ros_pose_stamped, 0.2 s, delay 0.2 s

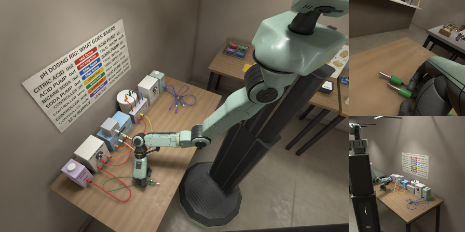R 504 -176 858, -12 21 -97, 74 67 5, 11, tips 22 35 128, 23 78 130, 8 52 89, -13 49 79. Base. Camera 629 222 1976, -37 -50 -78, -82 57 3
pose: {position: {x: 0.5035, y: -0.1755, z: 0.8583}, orientation: {x: -0.402, y: -0.907, z: -0.073, w: 0.100}}
gripper: {position: 0.0114}
thumb: {thumb_x: 0.0224, thumb_y: 0.0349, thumb_z: 0.1283}
index: {index_x: 0.0232, index_y: 0.0784, index_z: 0.1304}
middle: {middle_x: 0.0083, middle_y: 0.0523, middle_z: 0.0890}
ring: {ring_x: -0.0133, ring_y: 0.0488, ring_z: 0.0791}
base: {forward: 0.0000, left: 0.0000, turn_left: 0.000}

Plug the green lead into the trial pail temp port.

pose: {position: {x: 0.5033, y: -0.1749, z: 0.8568}, orientation: {x: -0.402, y: -0.907, z: -0.073, w: 0.100}}
gripper: {position: 0.0115}
thumb: {thumb_x: 0.0220, thumb_y: 0.0346, thumb_z: 0.1289}
index: {index_x: 0.0232, index_y: 0.0774, index_z: 0.1304}
middle: {middle_x: 0.0083, middle_y: 0.0527, middle_z: 0.0886}
ring: {ring_x: -0.0133, ring_y: 0.0488, ring_z: 0.0788}
base: {forward: 0.0001, left: 0.0000, turn_left: 0.000}
